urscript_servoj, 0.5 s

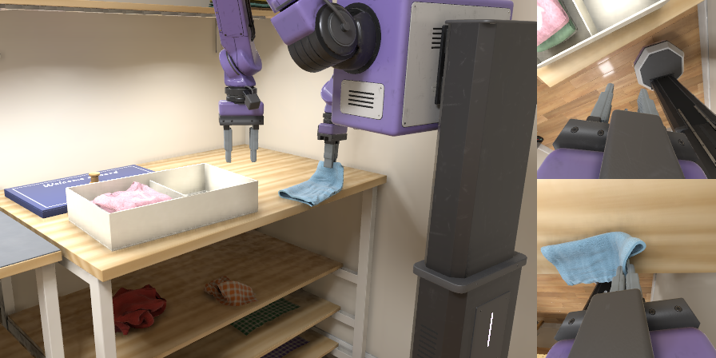R joints 120 2 8 95 1 -31 0, 500 -188 75, -3 9 -100, 29 -95 -9, 6. L joints 160 28 2 144 -53 -36 33, 317 255 191, 0 0 -100, -46 -89 0, 45. Torso joints 833. Base. Camera -631 872 455, 78 -57 -27, -59 -81 1
servoj([2.0971, 0.0426, 0.1458, 1.6544, 0.0096, -0.5496, 0.0046]) # right
rq_move(238) # right
servoj([2.8006, 0.4837, 0.0402, 2.5130, -0.9300, -0.6260, 0.5717]) # left
rq_move(134) # left
set_torso([0.833])
set_base([0.000, 0.000, 0.0000])

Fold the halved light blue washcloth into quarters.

servoj([2.1933, -0.1989, 0.1552, 1.7198, 0.0463, -0.5345, 0.1764]) # right
rq_move(255) # right
servoj([2.8002, 0.4831, 0.0414, 2.5130, -0.9301, -0.6253, 0.5725]) # left
set_base([0.000, 0.000, -0.0001])
